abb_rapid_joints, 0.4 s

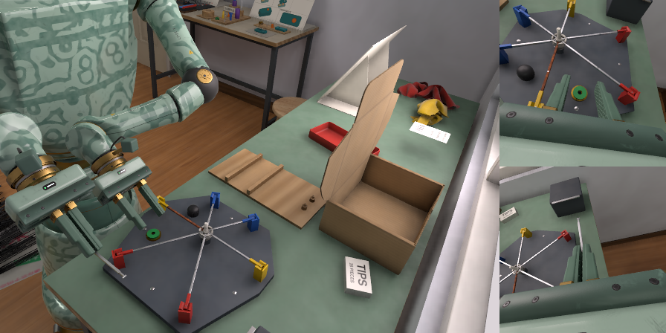R joints 53 63 -71 135 31 -84 -76, 495 -249 160, 82 0 -57, 0 -100 -1, 3. L joints 64 -4 -105 95 43 -123 -33, 437 -90 63, 82 -1 -58, -1 -100 0, 40. Torso joints 298. Base. Camera 863 -413 596, -42 68 -60, 81 58 9
T_ROB_R: MoveAbsJ [52.9,63.3,-70.9,134.9,30.9,-84.4,-76.0], vmax, fine, tool0;
T_ROB_R: g_MoveTo 2.7;
T_ROB_L: MoveAbsJ [63.6,-4.2,-104.7,95.1,43.3,-122.8,-32.8], vmax, fine, tool0;
T_ROB_L: g_MoveTo 40.2;
Set_torso [298.1];
Set_base [0.0,0.0,0.0];

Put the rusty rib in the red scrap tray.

T_ROB_R: g_MoveTo 0.0;
T_ROB_L: MoveAbsJ [64.1,3.9,-100.8,107.5,48.5,-129.4,-32.1], vmax, fine, tool0;
T_ROB_L: g_MoveTo 35.7;
Set_base [-0.1,0.2,0.0];
